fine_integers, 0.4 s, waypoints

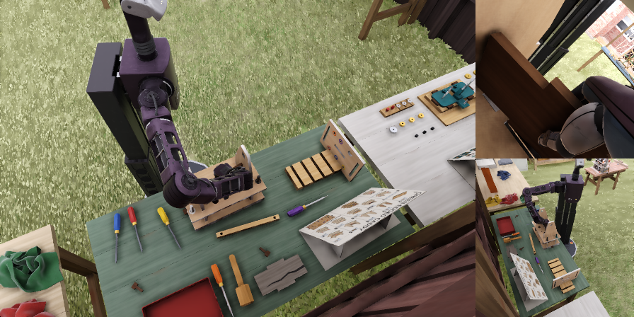R 266 -281 189, -9 11 -99, -63 77 14, 6, tips 12 27 105, 17 46 105, 4 45 105, -10 43 102, -23 42 92. Base. Camera 290 -820 1300, 4 49 -87, 100 -7 1
26574,-28093,18904,10374,-29092,-2071,591,1225,2735,10474,1711,4635,10538,376,4538,10472,-1000,4311,10186,-2324,4243,9213,0,0,0

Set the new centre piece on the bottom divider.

26760,-28305,18704,9272,-29237,-3404,0,1387,6328,8543,1619,2297,9242,391,3799,10121,-937,3773,9931,-2317,4233,9210,-64,-71,10
